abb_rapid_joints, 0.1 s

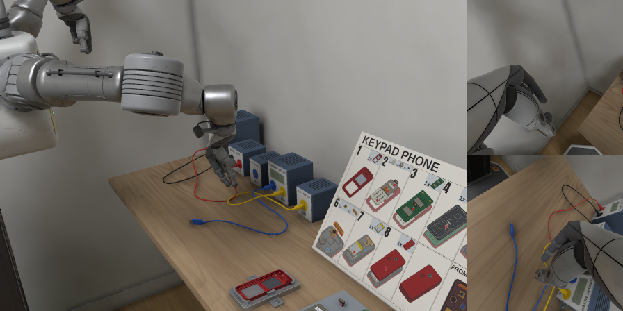R joints 63 85 -80 131 82 -52 -37, 499 -334 119, 19 -35 -92, -5 93 -36, 8, tips 16 33 134, 17 68 136, 6 47 80, -11 44 71. L joints 136 53 -86 136 -55 101 -8, 287 128 432, 5 -7 -100, -35 -93 4, 10, tips 17 -32 122, 18 -69 123, 7 -47 80, -11 -43 71. Torso joints 763. Base. Camera 4 -1395 670, 40 83 -38, 88 -46 -8
T_ROB_R: MoveAbsJ [62.8,84.6,-80.4,130.9,82.2,-52.0,-37.4], vmax, fine, tool0;
T_ROB_R: g_MoveTo 8.4;
T_ROB_R: Set_thumb [15.6,32.9,134.5];
T_ROB_R: Set_index [16.6,68.4,135.7];
T_ROB_R: Set_middle [6.3,46.7,80.0];
T_ROB_R: Set_ring [-10.8,43.6,71.3];
T_ROB_L: MoveAbsJ [135.9,52.8,-85.8,135.6,-54.6,101.3,-8.4], vmax, fine, tool0;
T_ROB_L: g_MoveTo 10.0;
T_ROB_L: Set_thumb [16.6,-32.0,122.5];
T_ROB_L: Set_index [18.1,-69.1,123.4];
T_ROB_L: Set_middle [7.1,-47.4,80.2];
T_ROB_L: Set_ring [-11.0,-43.5,71.0];
Set_torso [763.4];
Set_base [0.0,0.0,0.0];

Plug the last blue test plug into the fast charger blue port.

T_ROB_R: MoveAbsJ [62.2,85.1,-79.3,128.8,89.5,-50.3,-35.4], vmax, fine, tool0;
T_ROB_R: Set_thumb [15.8,32.4,134.8];
T_ROB_R: Set_index [16.3,68.3,135.7];
T_ROB_R: Set_middle [6.7,46.7,79.4];
T_ROB_R: Set_ring [-10.9,43.9,70.8];
T_ROB_L: g_MoveTo 9.9;
T_ROB_L: Set_thumb [16.7,-31.5,122.5];
T_ROB_L: Set_index [18.1,-68.9,123.3];
T_ROB_L: Set_middle [7.0,-47.5,80.3];
T_ROB_L: Set_ring [-11.0,-43.5,71.1];
Set_base [0.1,0.1,0.0];
